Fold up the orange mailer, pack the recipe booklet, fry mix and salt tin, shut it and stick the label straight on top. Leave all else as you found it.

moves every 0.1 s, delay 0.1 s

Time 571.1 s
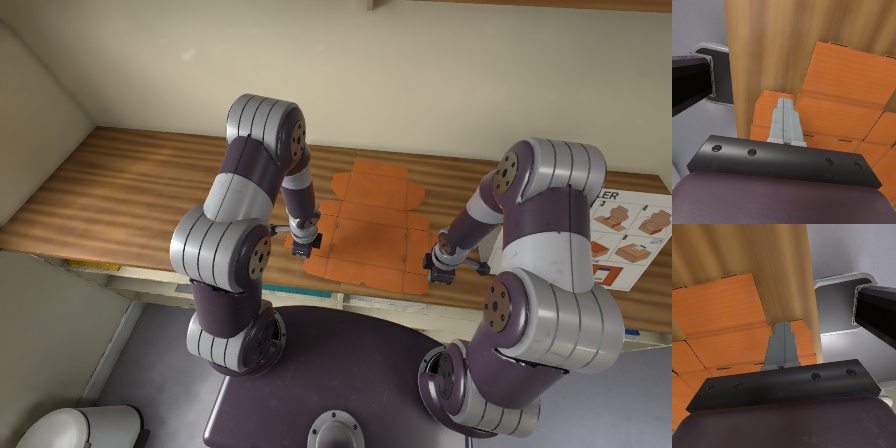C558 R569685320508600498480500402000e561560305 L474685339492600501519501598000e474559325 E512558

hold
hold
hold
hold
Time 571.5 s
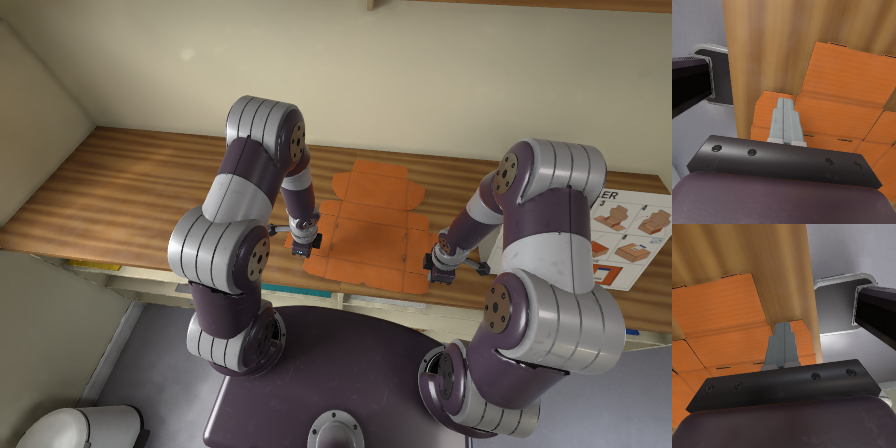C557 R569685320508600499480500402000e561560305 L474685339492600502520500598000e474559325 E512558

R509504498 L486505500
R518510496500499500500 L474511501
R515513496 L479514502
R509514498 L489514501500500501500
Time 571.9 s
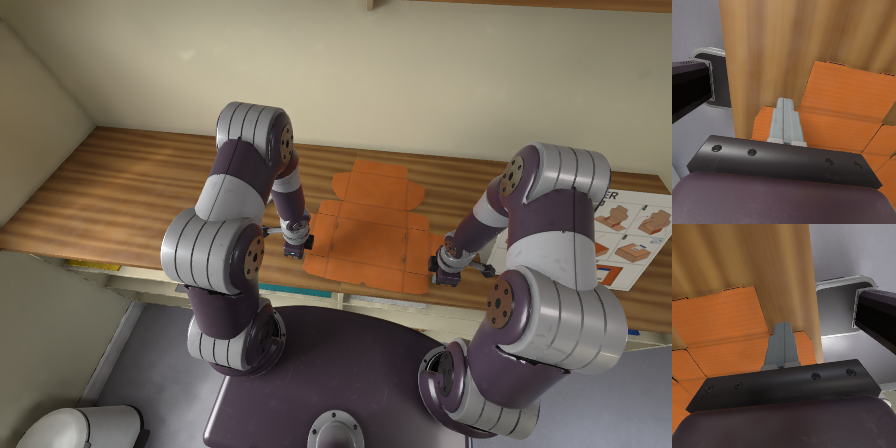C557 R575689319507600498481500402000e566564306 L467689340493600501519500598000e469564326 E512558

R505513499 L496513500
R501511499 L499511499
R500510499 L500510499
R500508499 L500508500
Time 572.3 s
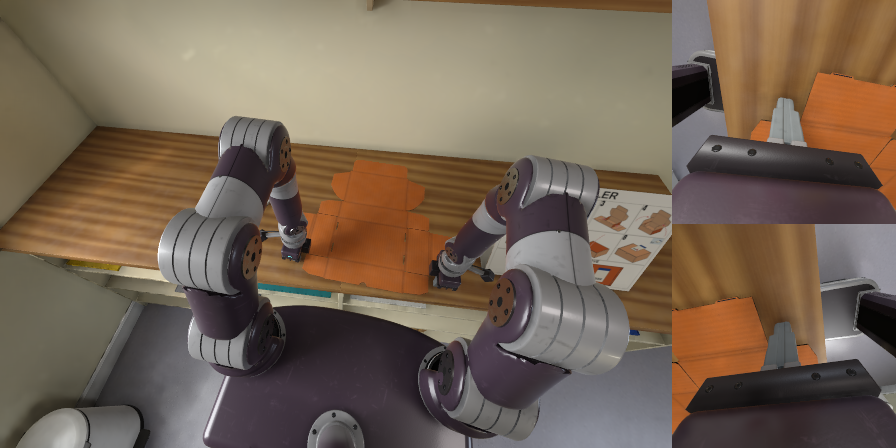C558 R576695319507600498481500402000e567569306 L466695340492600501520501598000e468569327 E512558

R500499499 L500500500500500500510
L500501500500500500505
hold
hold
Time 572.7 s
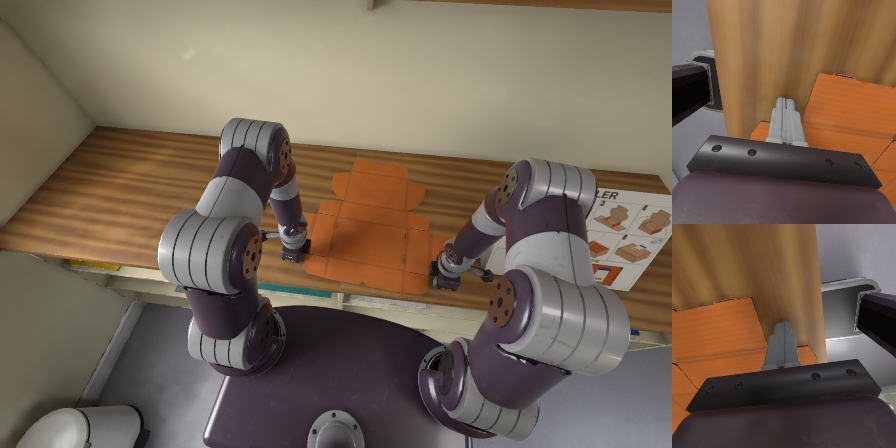C558 R576695319507600498481500402000e567569306 L466695340492600501519500598000e468569326 E512558

hold
R499502499 L500502499
R500504499 L500504499
hold
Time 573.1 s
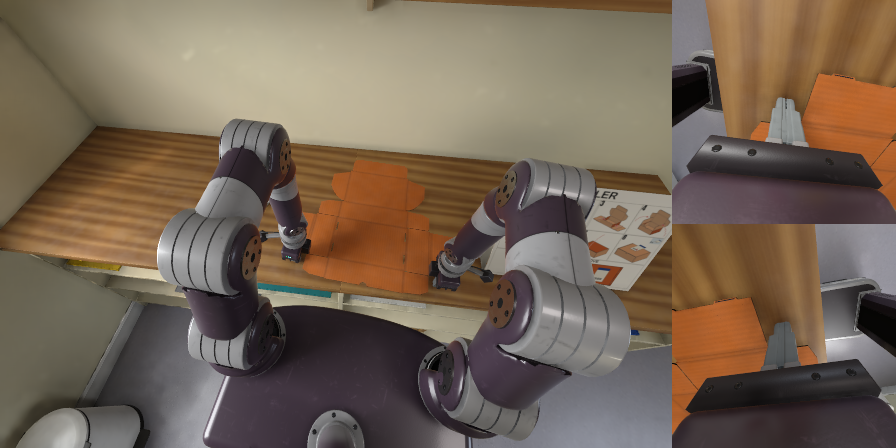C557 R576695320508600499481501402000e567570306 L466695341492600502519500598000e468569327 E512558

hold
R494504500 L506503498
R489503501 L511503497
R486503501 L513502497
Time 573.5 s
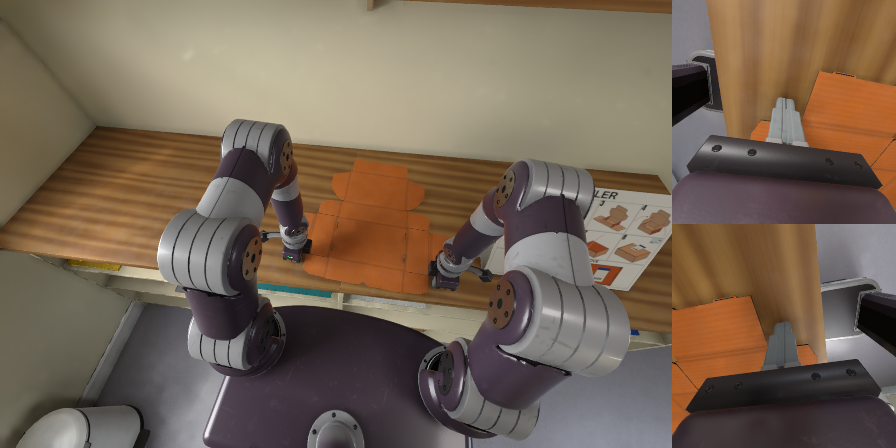C557 R574695319508600499481500402000e565569306 L468695340492600502519500598000e470569327 E512558

R487502502 L512502497
R491503500 L508502498
hold
hold
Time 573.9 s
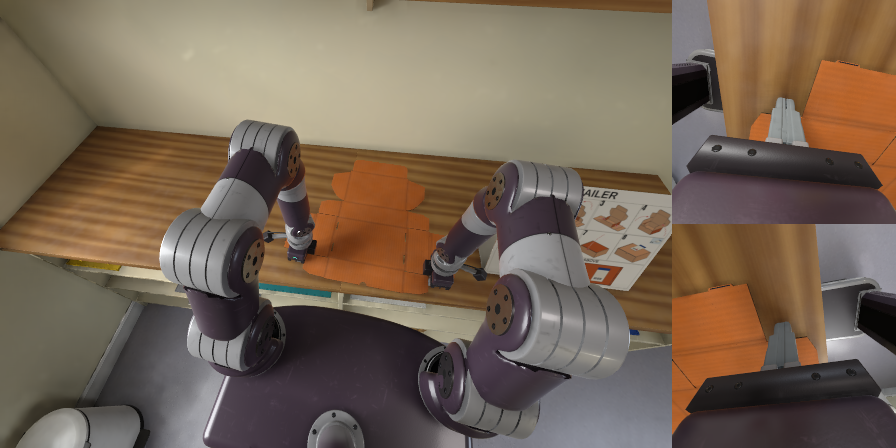C557 R572694320510600498481500402000e563570306 L470695340490600501519500598000e472569326 E512558

R493500500 L504500498
R491498500 L502498498
R489495501 L499495499
R486494501 L497493500
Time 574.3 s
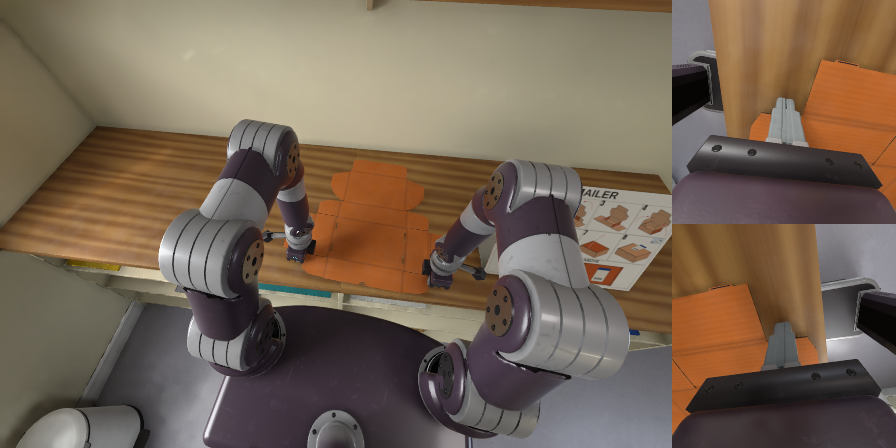C558 R571693320510599498481500402000e561568305 L468694339490599501519501598000e471568325 E512558

R485494501 L496493500
R485494502 L496494500
R485493502 L497493499
R485491502 L500490499
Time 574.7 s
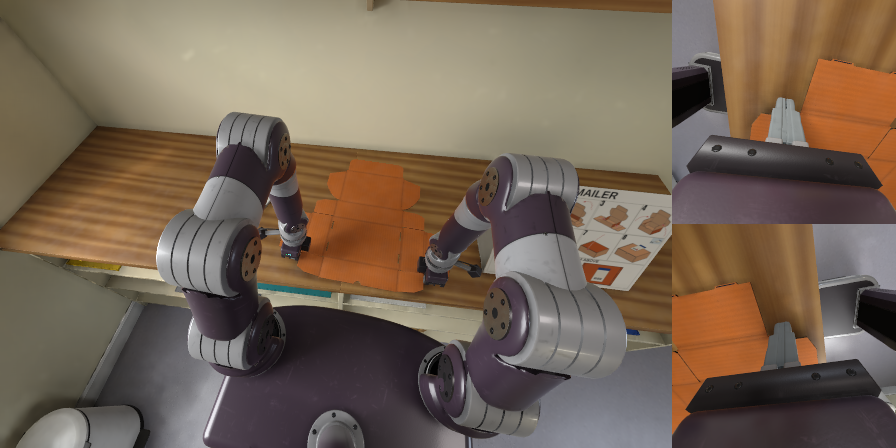C557 R566690321509600498481500402000e558565306 L466691340491600502519500598000e468565326 E512558

R487485501 L504485498
R488480500 L510480496
R485480501 L515480495
R482483502 L518483495500500499500
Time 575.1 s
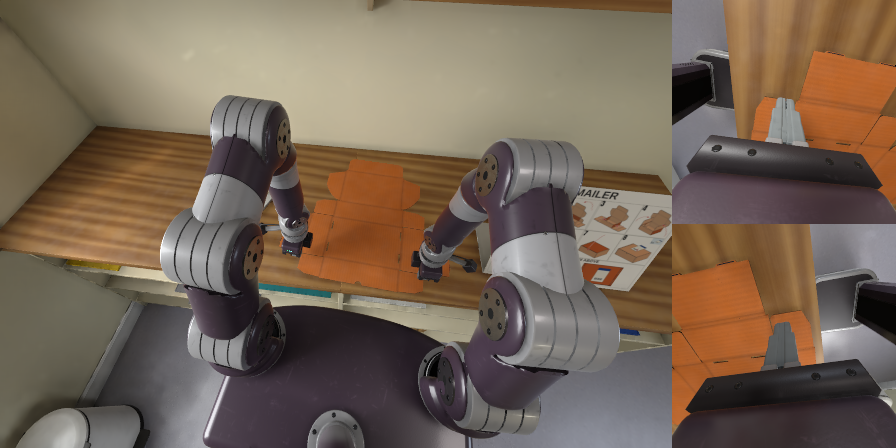C558 R560682322508600499481501402000e554558305 L470683339492600502520500598000e471557324 E512558

R479493503500501502500 L521493495500500498500
R476502504500500504500 L524503494499500497500
R473506505500500505500 L528506493499500495500
R471507505501500505500 L530507493499500495500
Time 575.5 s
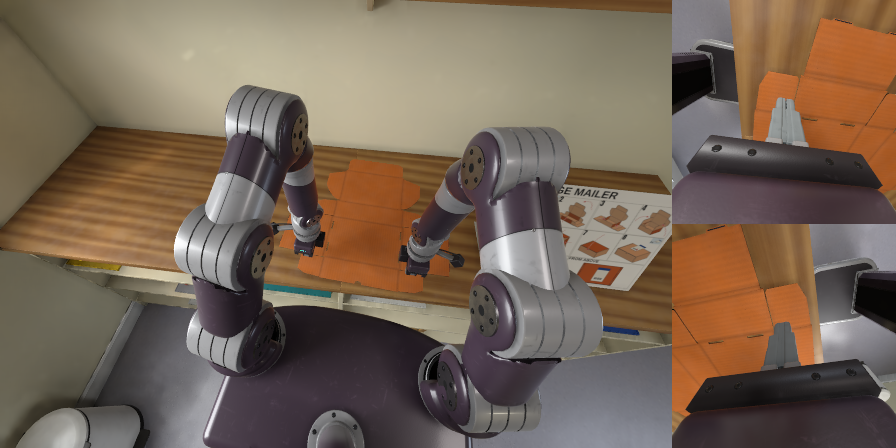C558 R549682324504600499480499402000e548557308 L480682337496600501519500598000e478556324 E512558

R470510504 L529510492499500496500
R472515503501500502500 L527515492
R479519502 L521520494500500498500
R486520501 L514521495
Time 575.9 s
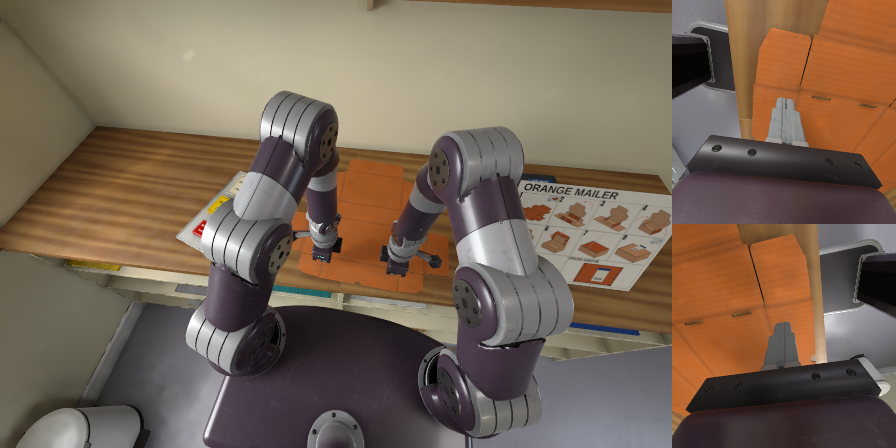C558 R538688326501600500480500402000e540562312 L492688335499600500519500598000e487562326 E512558

R492515500 L507515497
R496507500 L503508498
R498502499
L500500498
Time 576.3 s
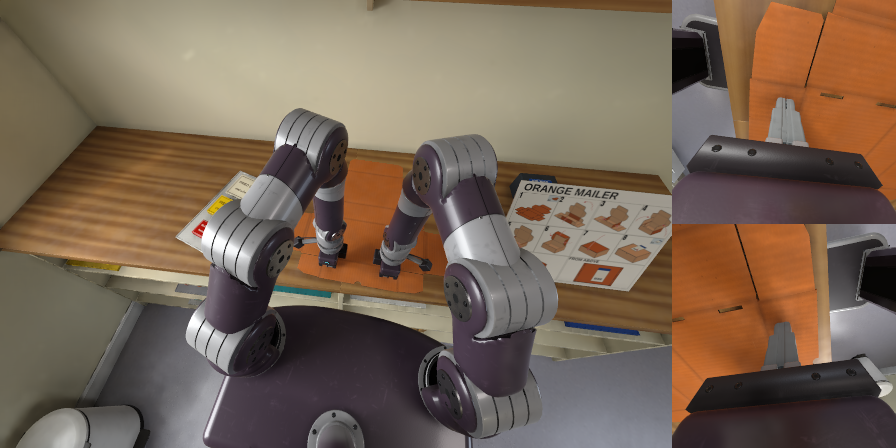C558 R536692327500600500480500402000e537566314 L494693335500600500519500598000e489566326 E512558

hold
hold
hold
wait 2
R500499498
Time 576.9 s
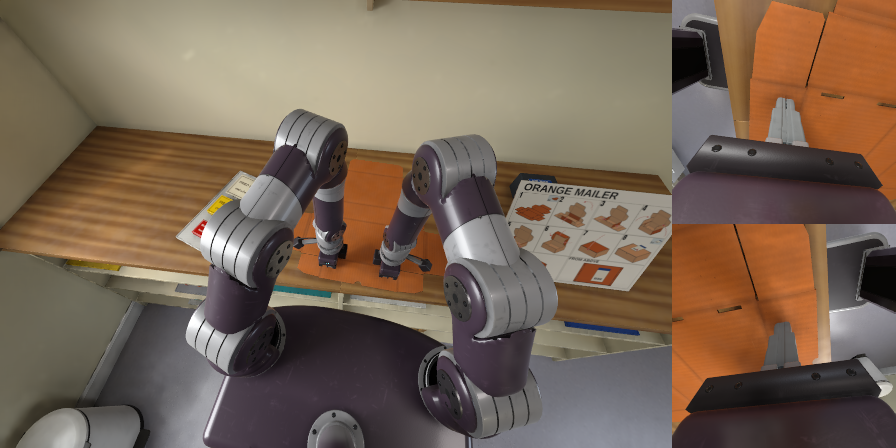C558 R536692327500600500480500402000e537566314 L494693334500600500519500598000e489566326 E512558

hold
hold
hold
R501490500 L499489500
R502479501 L498479501
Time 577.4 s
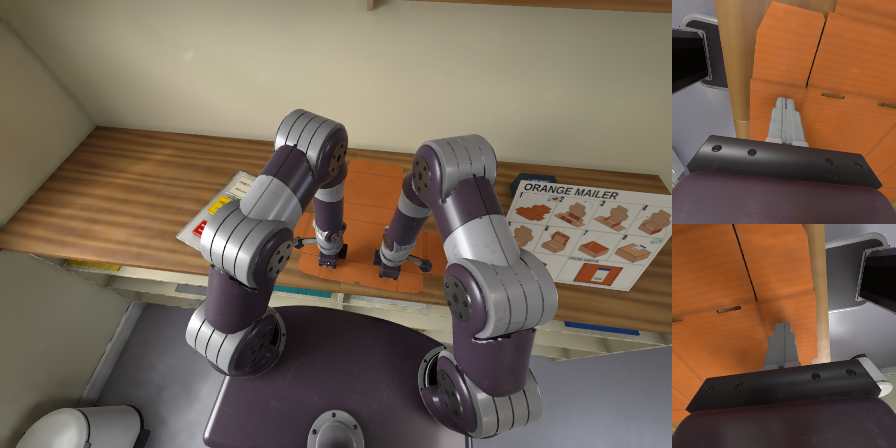C558 R536692326500600500480500402000e538565313 L494692334500600500519500598000e489564326 E512558

R503476501 L498476501
R503477500 L498477501
R509476504 L493477507
R523475512499500499500 L482475519499500502500
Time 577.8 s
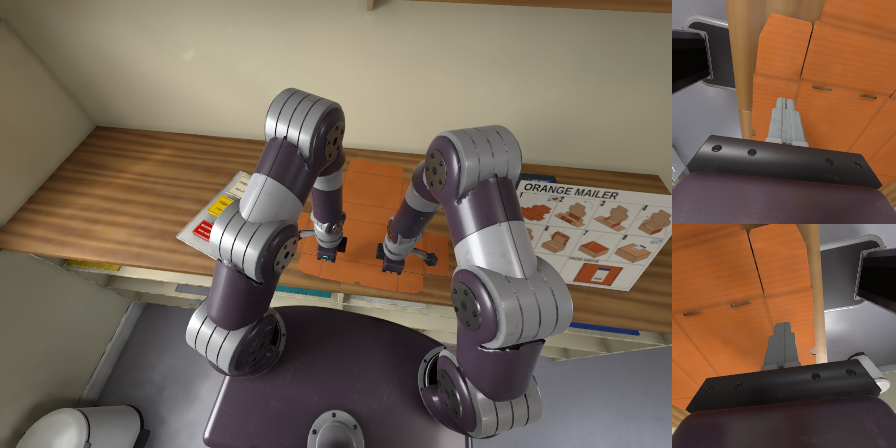C558 R537682327500600500480500402000e541556308 L492682336500600501519499598000e485554324 E512558

R537480517499500497500 L471480529500500503500
R546490520499500496500 L463490535501500504500
R550501517 L459499535
R552507513500500497500 L456506531500500503500
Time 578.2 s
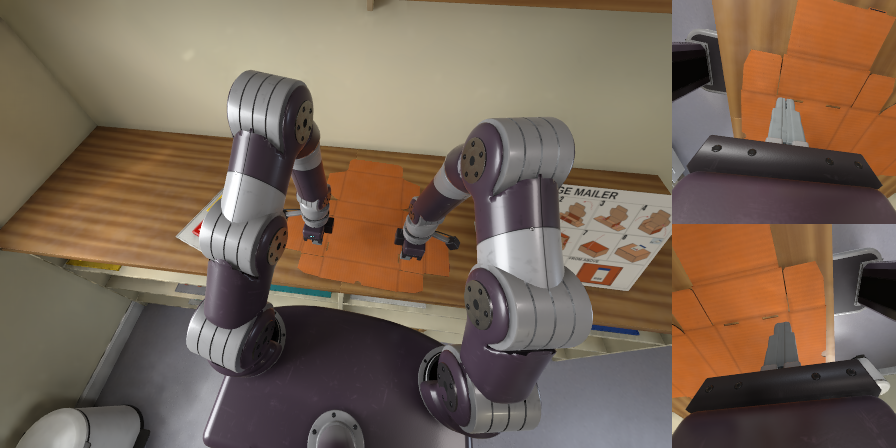C557 R554675335503600499481500402000e553555308 L480675349497600501519500598000e473553327 E512558

R553511508500500497500 L454510528501500503500
R553512506500500497500 L453512526501500503500
R552512506 L454512525
R549512506 L456511523501500502500
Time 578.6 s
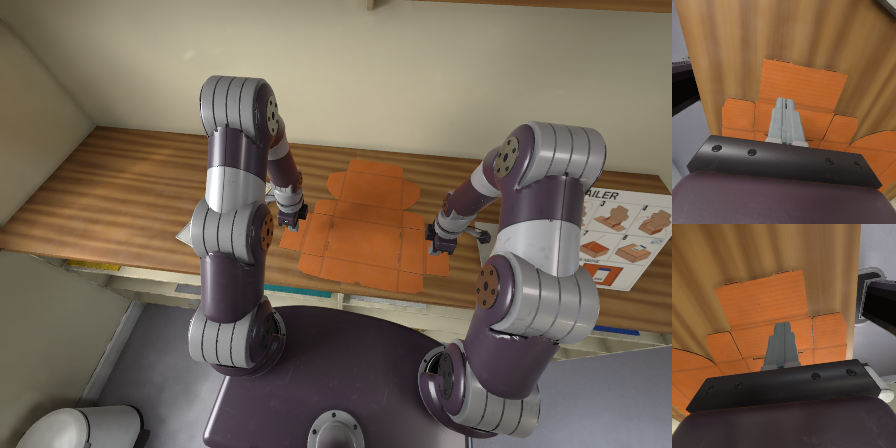C558 R577680339505600498481499402000e568561311 L460680361494600500520501598000e460559335 E512558

R538509505500500498500 L466508518
R520504501 L483503509501500502500
R506501499501500498500
L499499499
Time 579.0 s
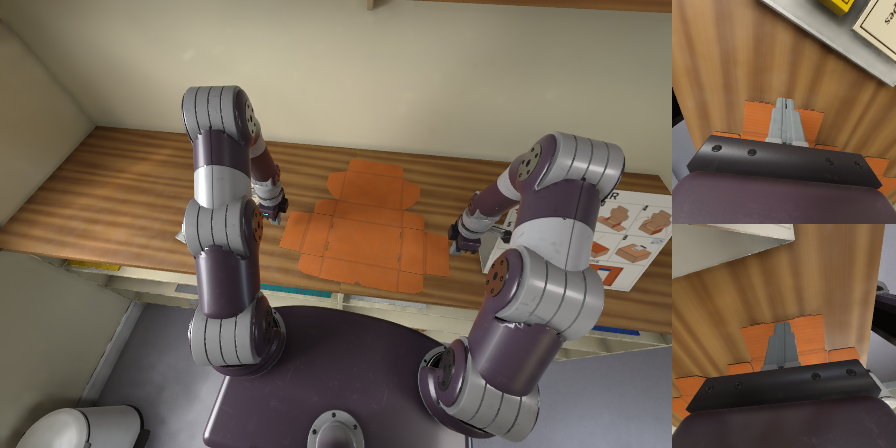C558 R590683340507600498481499402000e574564311 L449683368493600501520501598000e454563337 E512558

hold
R504504501 L500504501
R513512503 L501513505501499500500
R517518504500500499500 L500518507
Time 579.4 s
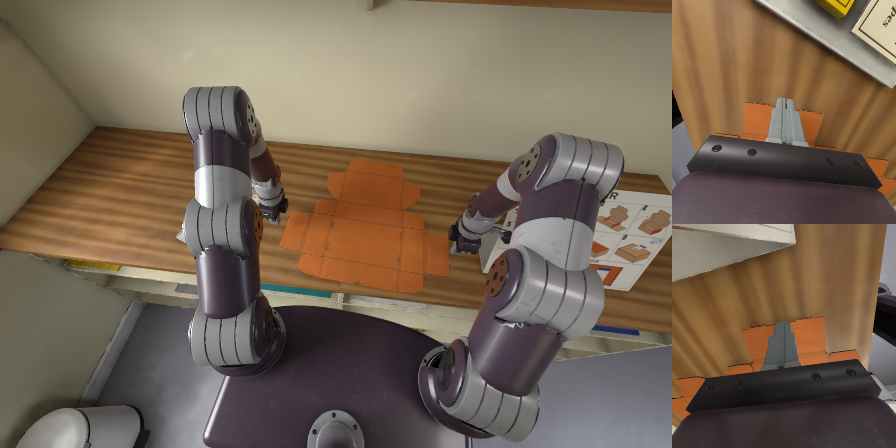C558 R592685341508600499481500402000e576567313 L449685369492600501519500598000e455565339 E512558

R512519501 L498518504
R505517499 L497517500
R501515498 L498515499
R498511499 L502511499
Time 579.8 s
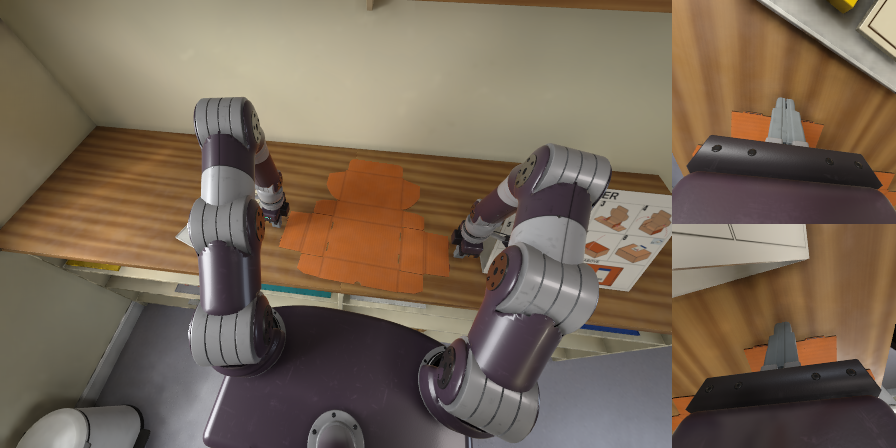C558 R596693341508600498481500402000e578574315 L448694370492600501519500598000e454572343 E512558

R493505500 L507505498
R489503502 L511502497
R487503502 L512502497
R489502501 L509502498
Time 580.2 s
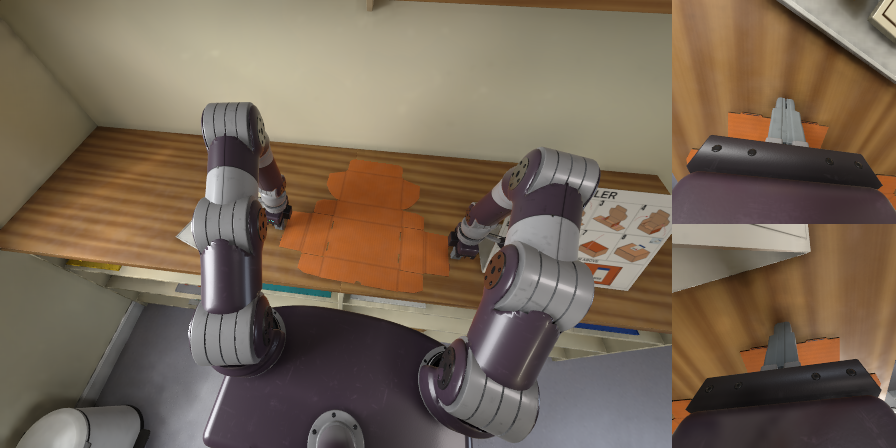C557 R594695343509600499481500402000e576574317 L451695371492600502519499598000e456573344 E512558

R492503500 L505502498
hold
hold
R493500500 L504500498
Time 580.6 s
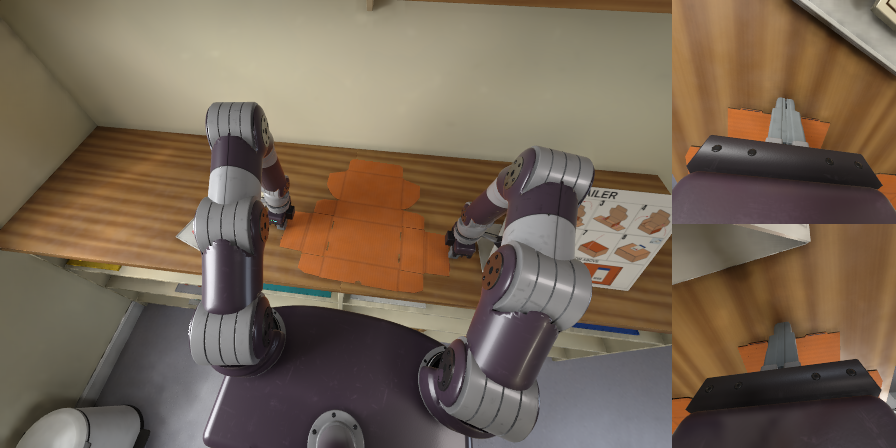C557 R593694343510599498480500402000e576574317 L451695370491600502519500598000e457573344 E512558

R493498500 L505497498
R494495499 L505495497
R494493498 L505493496
R493493498 L505493496
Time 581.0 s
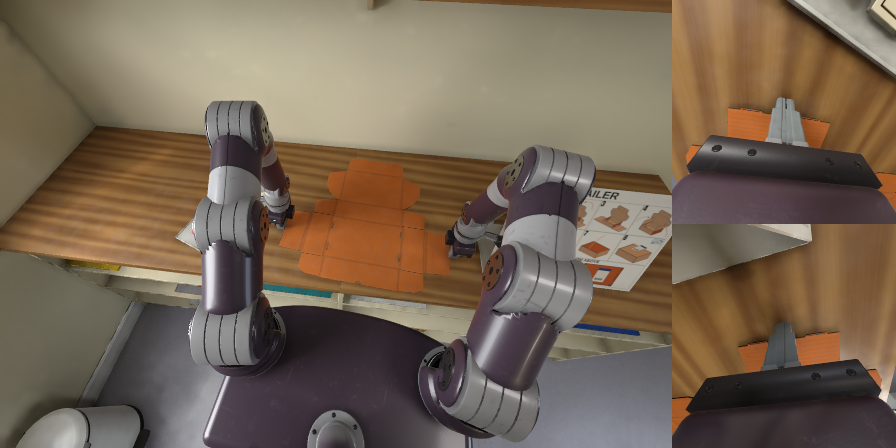C558 R593693342510599498480500402000e575572315 L451694370490600502519500598000e457571342 E512558

R493493499 L505493496
R493492499 L506492496
R491489500 L508489496
R486482501 L513482495
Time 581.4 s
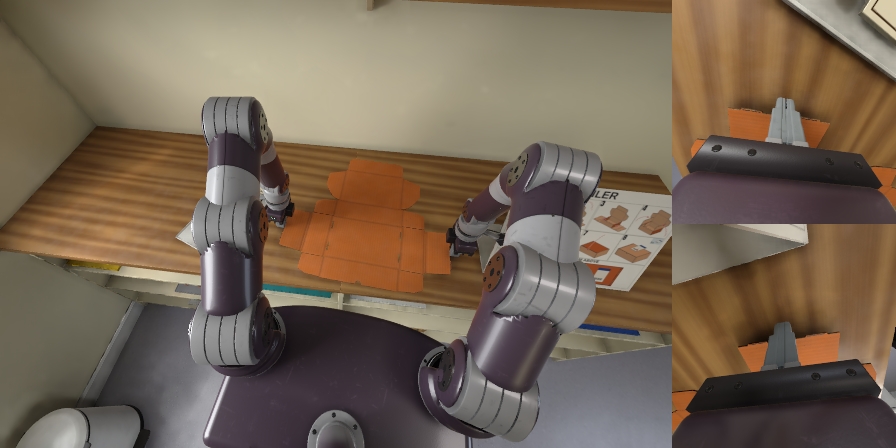C558 R592689342510599498480500402000e574569314 L452690370491600502519499598000e458568340 E512558

R479478502 L520477494
R473479503 L527479492
R469484504 L530484492
R469489505500500502500 L531489493
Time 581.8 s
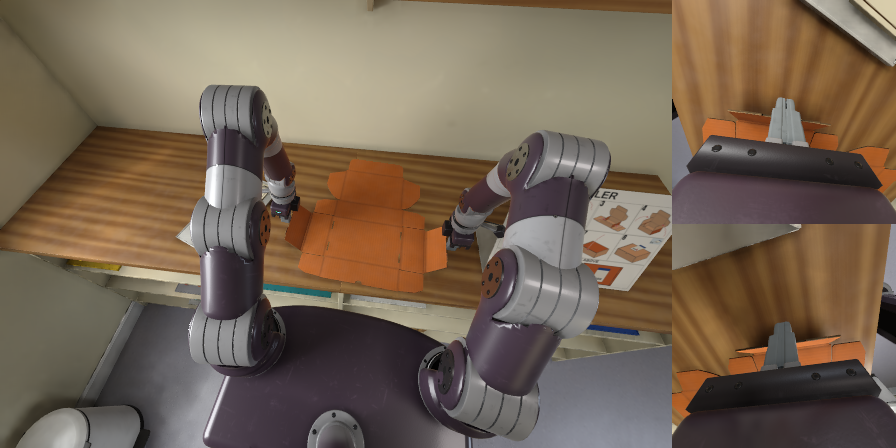C557 R584680344510599499481501402000e567562312 L461680368491600502519499598000e464560335 E512558

R470493505 L530493493
R472498504 L528499493
R474501503 L525501494
R481492503 L518492496
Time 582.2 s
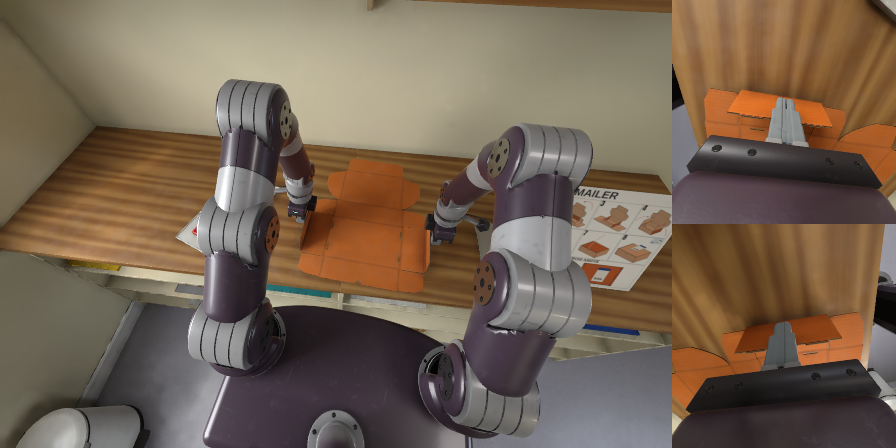C558 R571678346509600499481500402000e559561313 L473678365491600502519500598000e472559333 E512558

R490480501 L510480497
R496475499 L503475497
R500478498 L499477498
R501487499 L499487499
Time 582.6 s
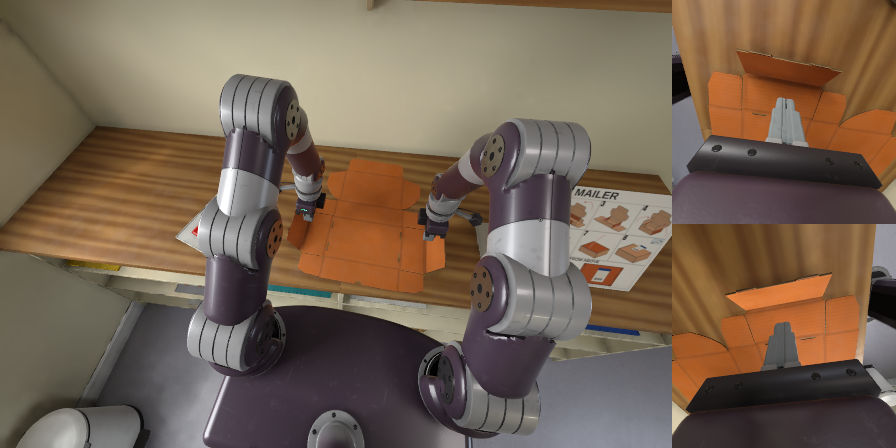C558 R568670347509600499480501402000e557555308 L477670364492600502519499598000e472553327 E512558

L499496500
R500499500
hold
R499499496 L499500496
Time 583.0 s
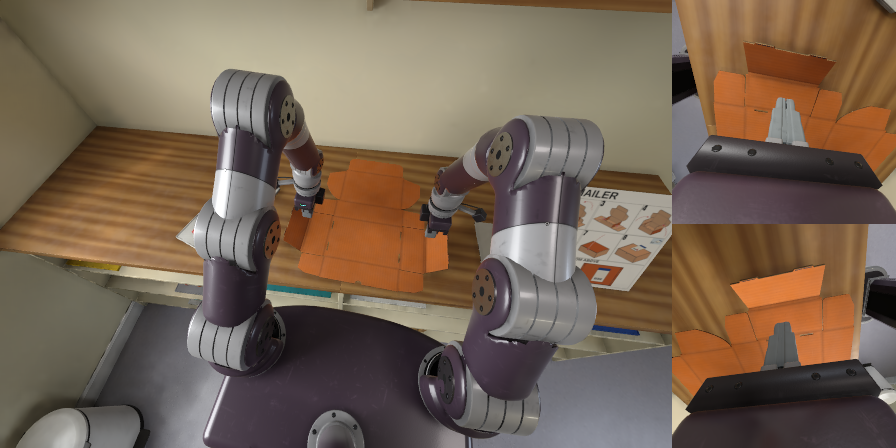C558 R568668347508600499481500402000e557554308 L476668365492600502519500598000e472552327 E512558

R498501481 L495501481
R497503465 L490503466
R497504457 L488504459
R497506457 L488507459
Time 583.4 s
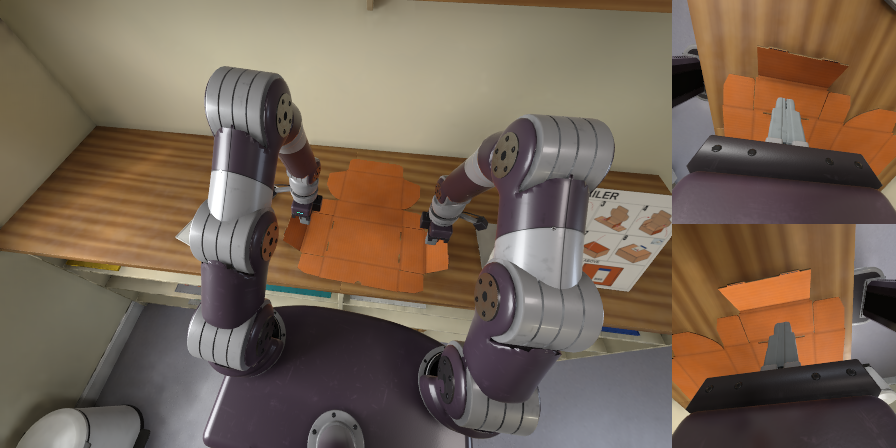C558 R567669337508600499481501402000e557551303 L473670355492600502519499598000e470549323 E512558

R496513463 L490514464
R496522470 L493523471
R496530481 L498530482
R496531491 L501531491
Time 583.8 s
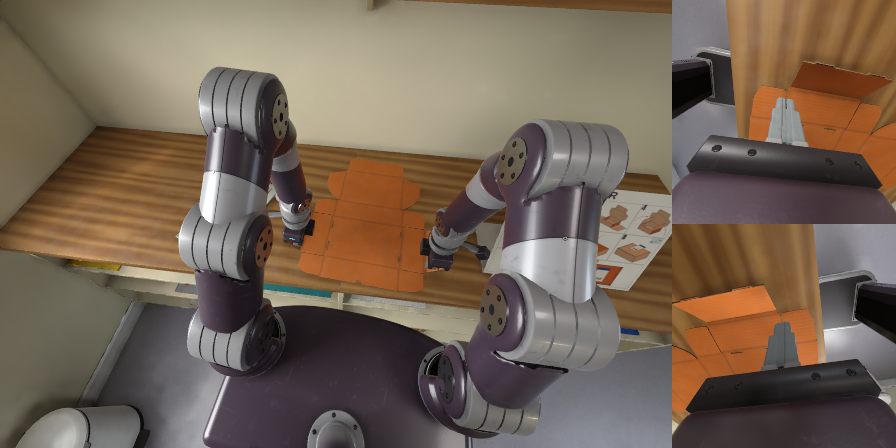C557 R565677323508600499481501402000e557555304 L470678341492600502519500598000e471554326 E512558

R498519496 L500519495
hold
L500499498
hold
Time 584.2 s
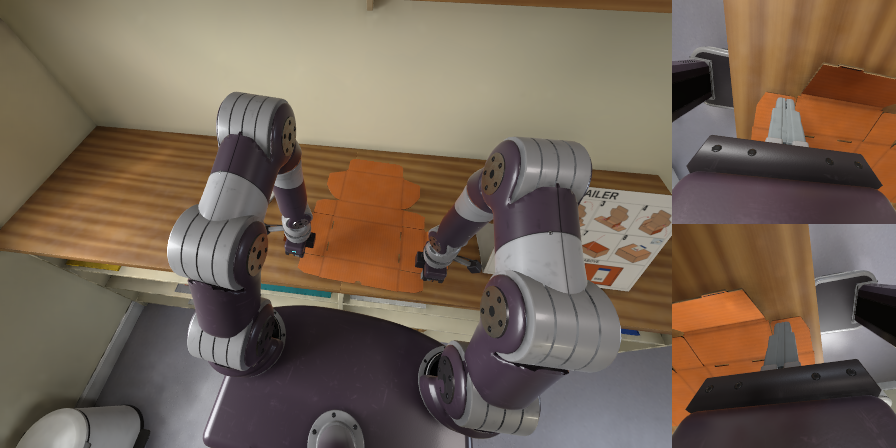C558 R564684321508600499481500402000e557559305 L470685339492600502519500598000e471559326 E512558

hold
hold
R500500500
R500499500
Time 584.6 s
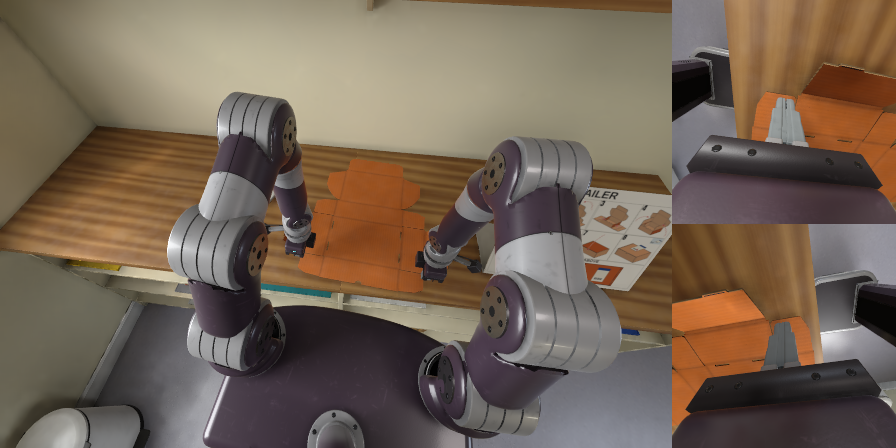C558 R564684321508600499481500402000e557559305 L470685340492600502519500598000e471559326 E512558

R500499500
hold
hold
R513506497 L487506501
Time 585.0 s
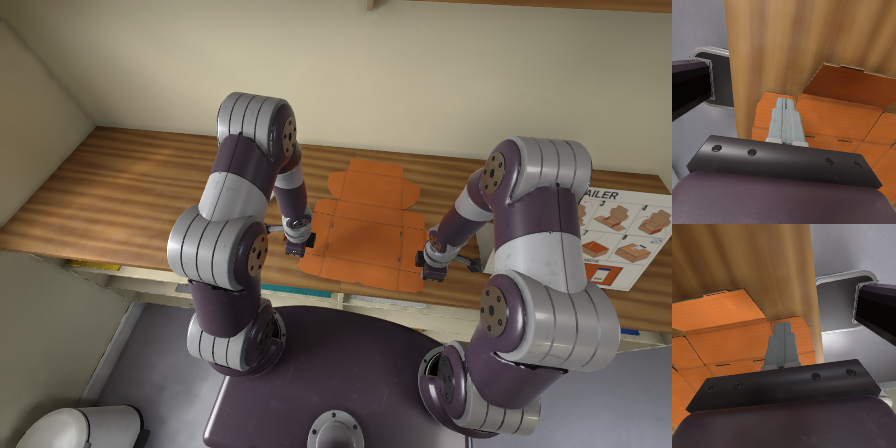C558 R564684322508600499481500402000e557559305 L470685340492600502519500598000e471559326 E512558

R524514495499500501500 L475513503
R519517496 L480515503
R510516498 L490516502
R504515499 L496516500
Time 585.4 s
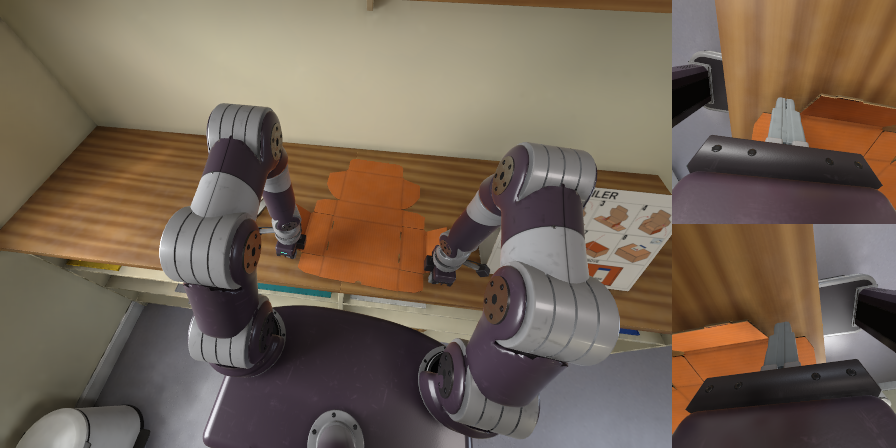C558 R572691320507600497481499402000e564566307 L462692341492600501519500598000e465566328 E512558

R500514499 L500513499
R495508500 L505507498
R490503501 L510502497
R487503502 L513502497500501500500
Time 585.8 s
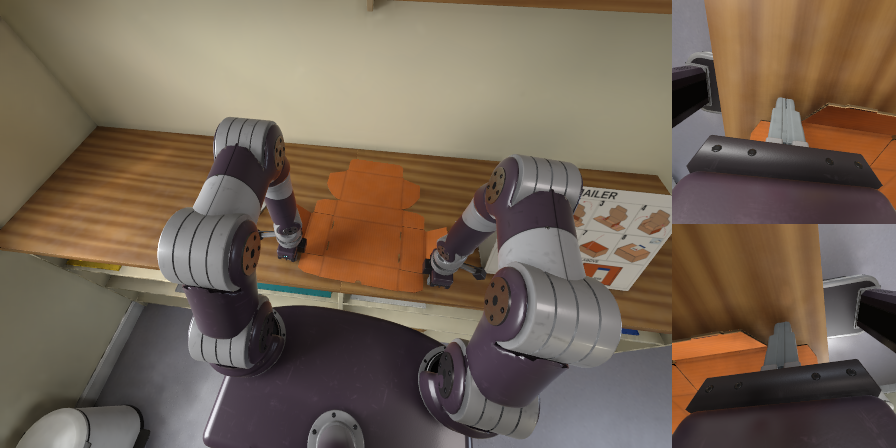C557 R571695321508600498480499402000e562570308 L464695341492600502519500598000e467569328 E512558

R487503502 L512502498
R490502500 L508502498500500499500
hold
hold
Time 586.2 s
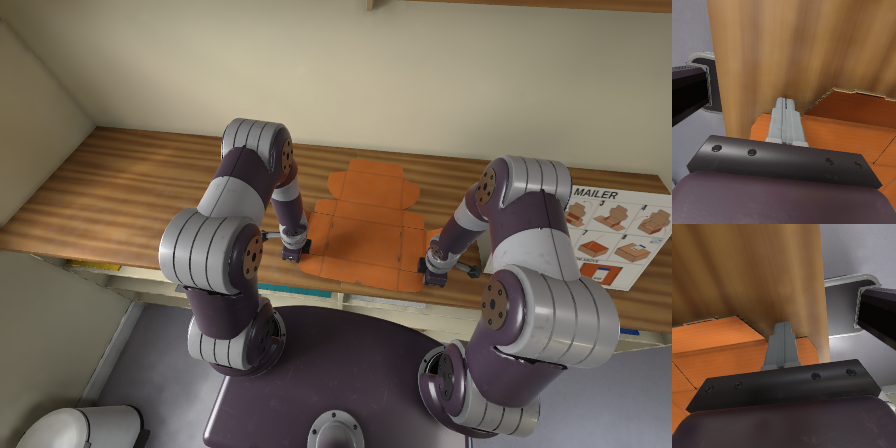C557 R569694321509600497480499402000e560569308 L466695340490600502519500598000e469569327 E512558

R494500499 L505500499
R494498499 L505497499
R495495500 L505495499
R495494500 L505494498
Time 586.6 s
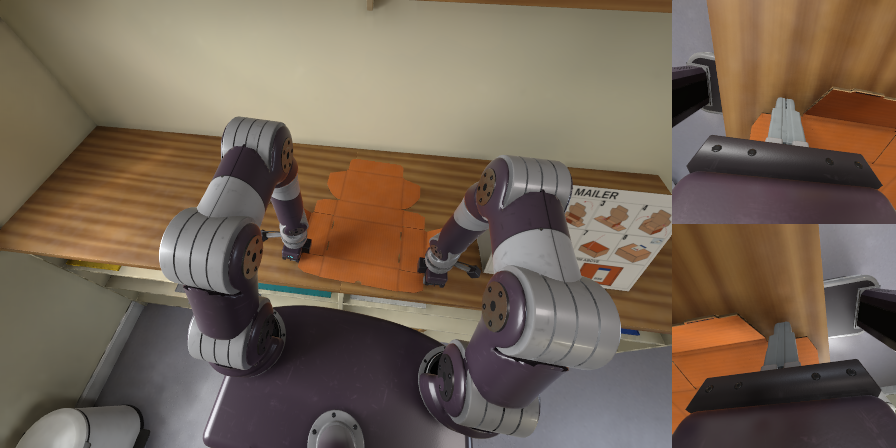C558 R569693321509600497480499402000e560568307 L466694340490599502519500598000e469568326 E512558

R495494500 L505493498
R494493499 L505493498
R494492500 L506492498
R493490500 L507490497
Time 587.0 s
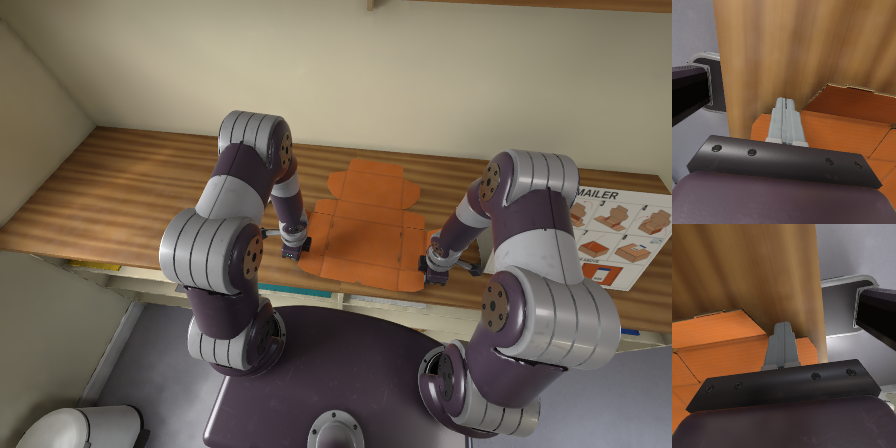C557 R568690321509600497480499402000e560565307 L466691340490600502519500598000e469565326 E512558

R489486501 L511485497
R485481501 L515481497
R481482502 L519481496
R479486503 L522485495
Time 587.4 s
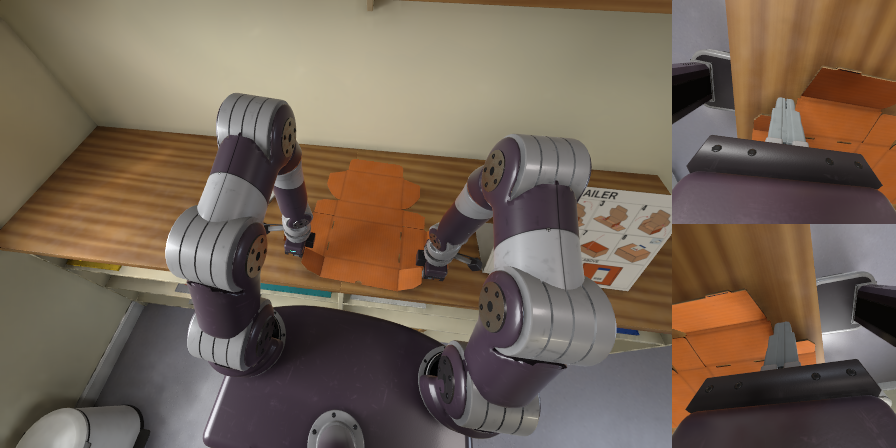C557 R563682323509600498481499402000e556558306 L471682340491600502519500598000e473557325 E512558

R478493503501500503500 L524494494499500496500
R476502503501500504500 L526503493499500495500
R473506504501500505500 L528506493499500495500
R470506504501500505500 L530506493499500495500
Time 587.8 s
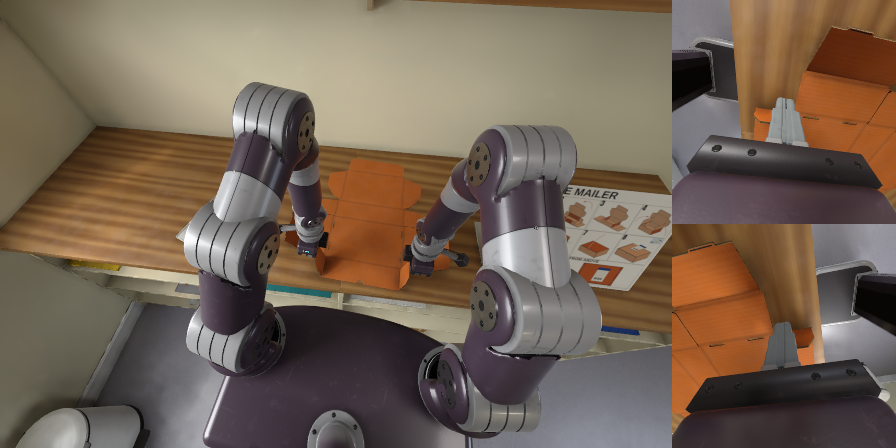C557 R552682325504600499481499402000e550557308 L482682337496600501519500598000e480556325 E512558

R470510504501500504500 L530510493499500496500
R505498497500500499500 L500500499500500500500
R517492496
hold
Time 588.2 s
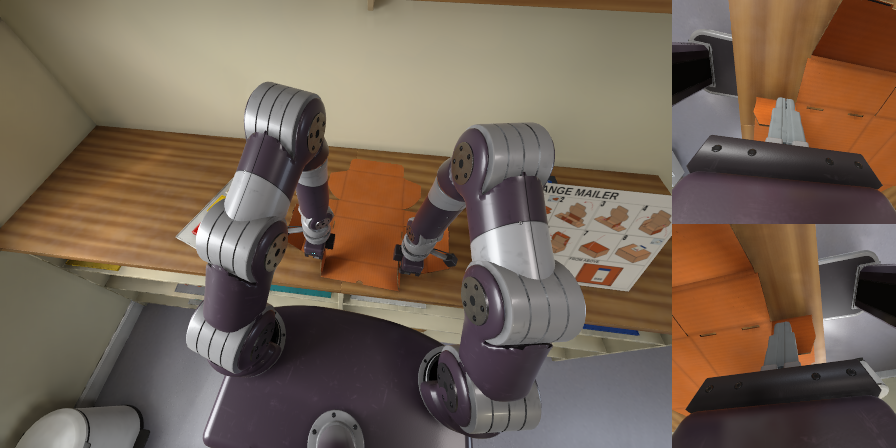C558 R550682325503600499481500402000e549557309 L485682337496600501519500598000e482556325 E512558

hold
hold
R494500500500500501500 L504502498500500498500
R490501500501499502500 L510504497500500497500
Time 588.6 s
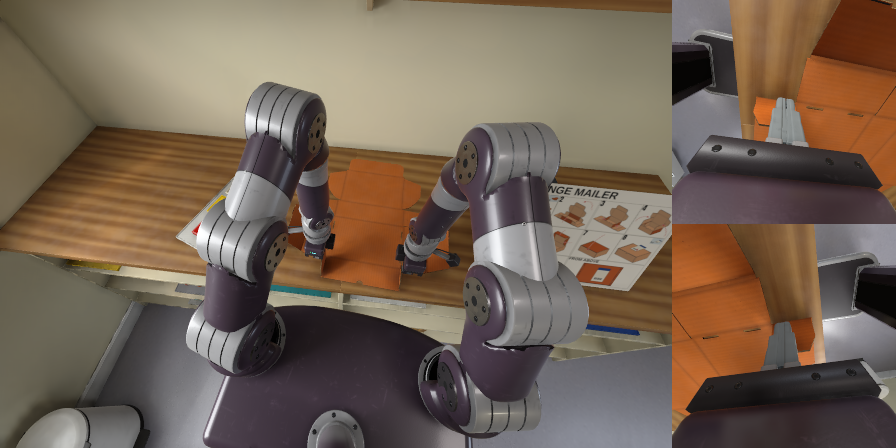C558 R549682325502600499480499402000e548557309 L485682336497600501519500598000e482556326 E512558

R488504501501499502500 L513506497500500497500
R487506502501500502500 L514506496
R486507502 L514507496499500499500
R486509501 L513509496
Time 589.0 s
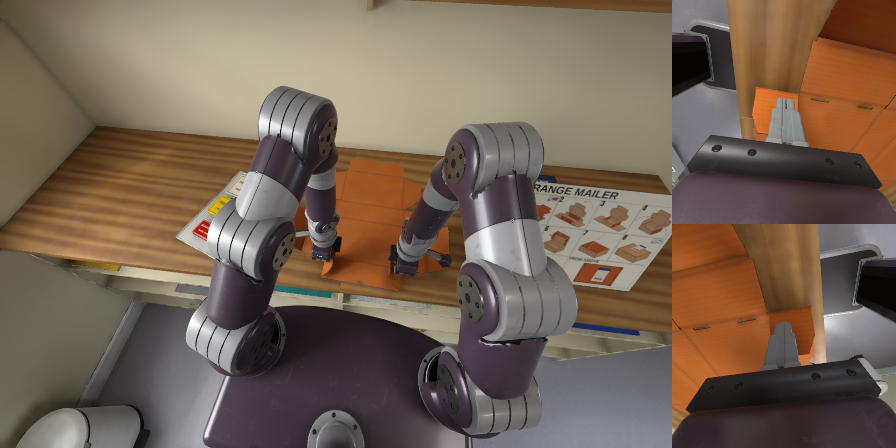C558 R543685326500600500481500402000e544559311 L491685335500600500519500598000e487559327 E512558

R488512501 L511512497
R490514501 L509514498
R493513500 L507514497
R495511500 L505512498
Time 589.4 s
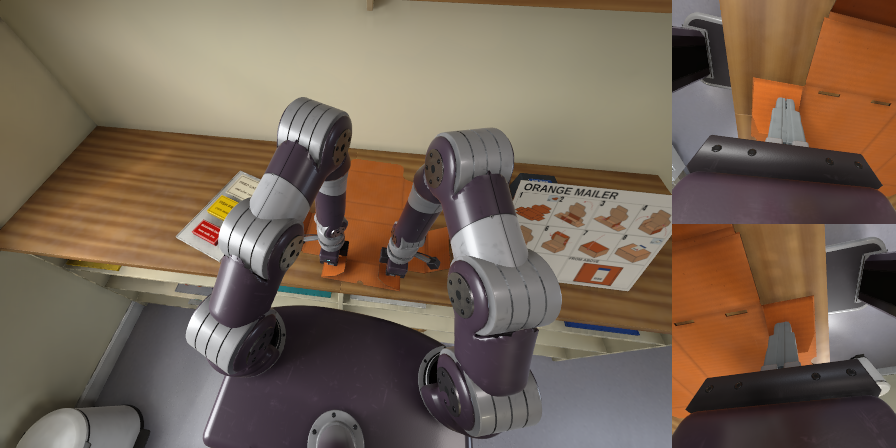C558 R539691327500600500481500402000e540565315 L495691335500600499519501598000e491564328 E512558

R497506500 L502506498
hold
R500501499500500500510 L500500499
R500500499500500500505
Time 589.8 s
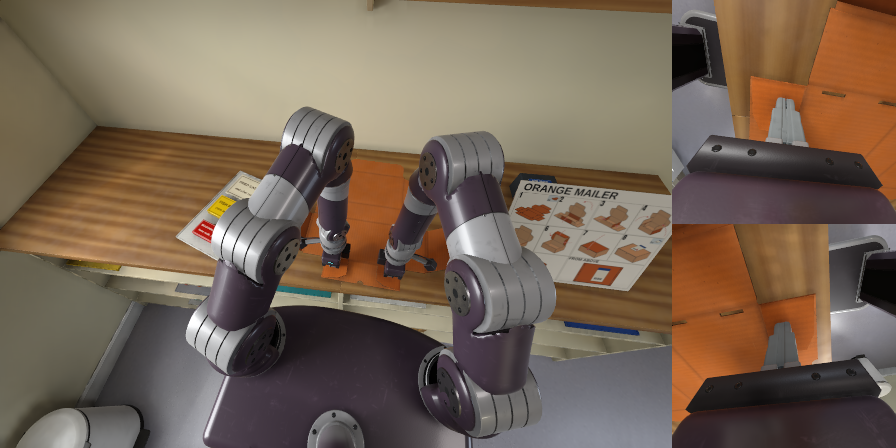C558 R539692327500600500481500402010e540566316 L496693335500600500519500598000e491566327 E512558

hold
hold
hold
R500491500 L500491500
R500483501 L500483501
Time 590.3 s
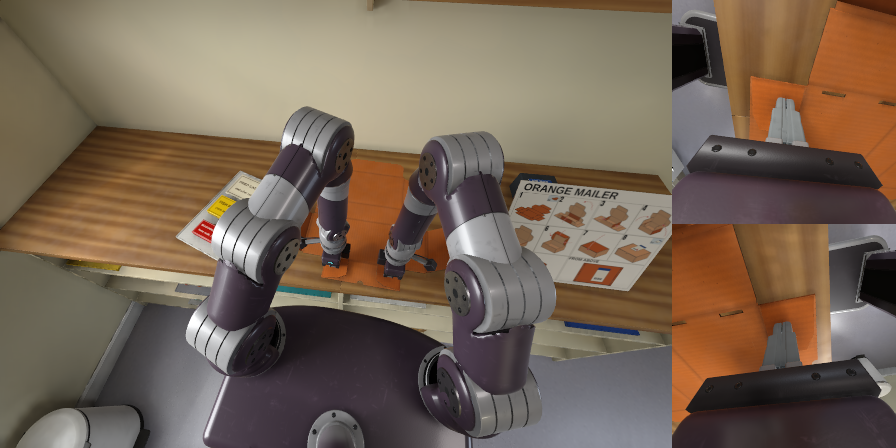C558 R539692327500600500481500402000e540565315 L496692335500600500519500598000e491564327 E512558

R500481501 L499481500
R500481500 L499481499
R501479502 L499479502
R508474513 L497473514
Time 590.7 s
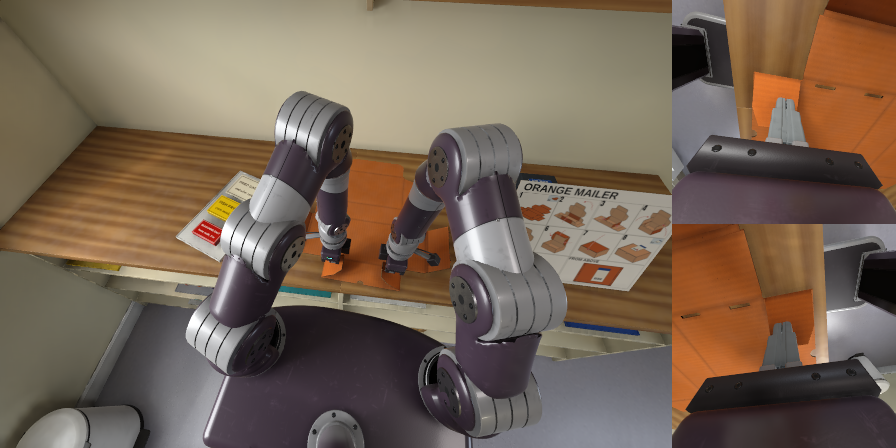C558 R539683327500600500481500402000e541557309 L496684335499600501519499598000e489556324 E512558

R516470524499500499500 L493469527499500501500
R524477534 L489476540
R530488540499500498500 L486487548500500502500
R532496542 L484494552500500503500
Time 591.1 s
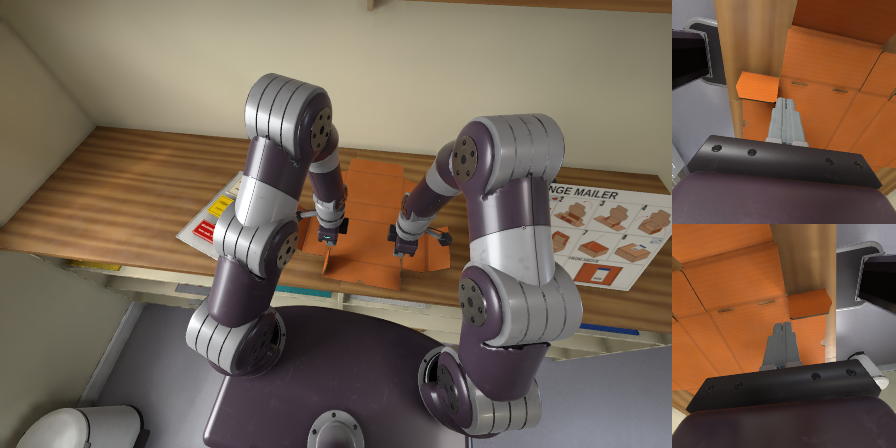C557 R547673340501600499481500402000e549554309 L493673350499600500519500598000e481552325 E512558

R533499542500500498500 L483498552501500503500
R534500541500500497500 L482499551
R534501540 L482500550502500502500
R534504540501500498500 L482503549502500503500
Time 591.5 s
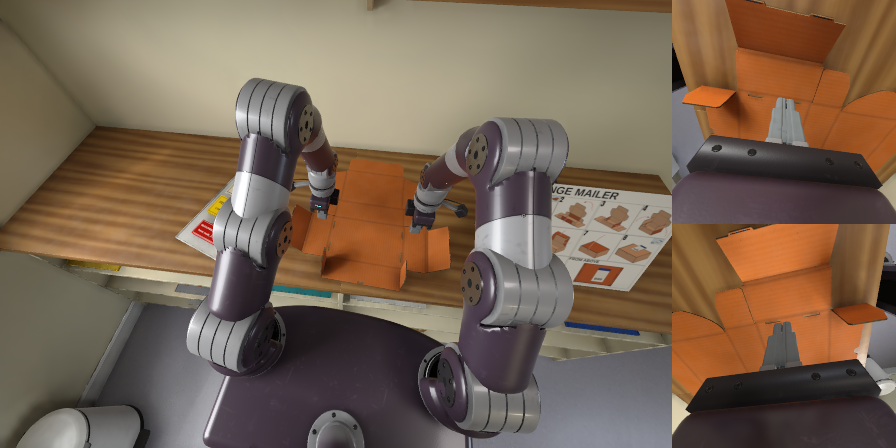C558 R562672358504600498481499402000e556562316 L486673372497600500519501598000e475560333 E512558

R532510538501500497500 L483509548501500503500
R523524527501500497500 L487523535501500503500
R514535516501500498500 L491534520
R507525506 L495524508
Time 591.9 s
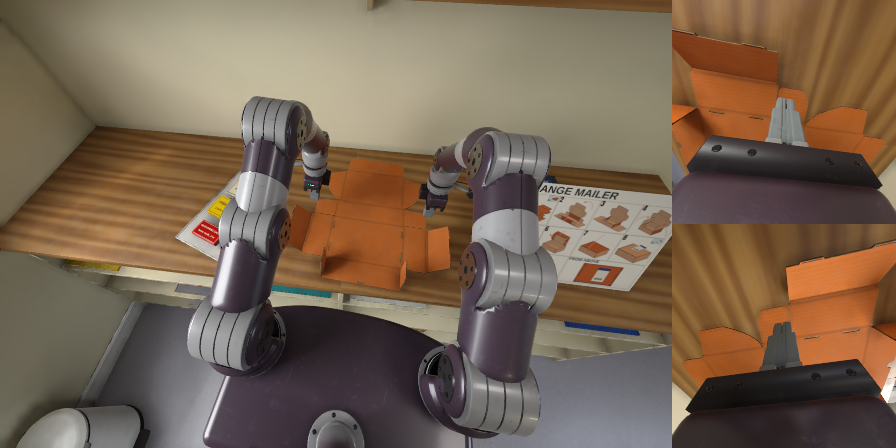C558 R574680372507600497481499402000e562577323 L480680389493600499519502598000e473575342 E512558

R502508501501500499500 L498508502502500501500
hold
hold
hold
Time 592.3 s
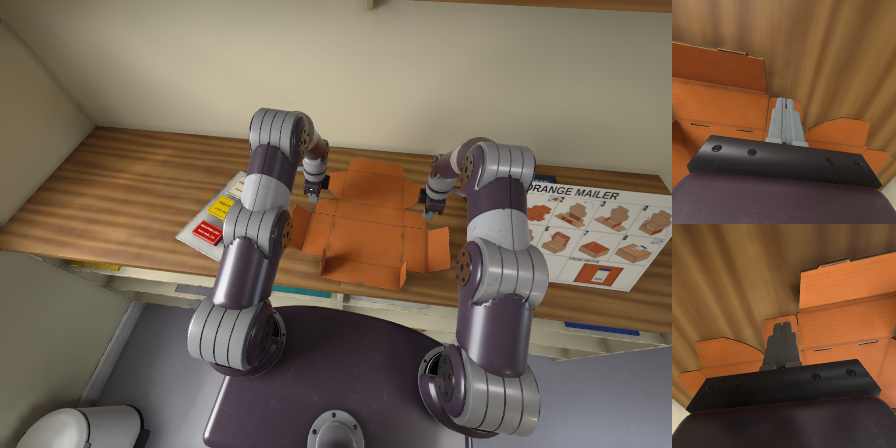C558 R575684373508600498481500402000e562578325 L479685391492600501519501598000e473576343 E512558

hold
R500500499
hold
hold
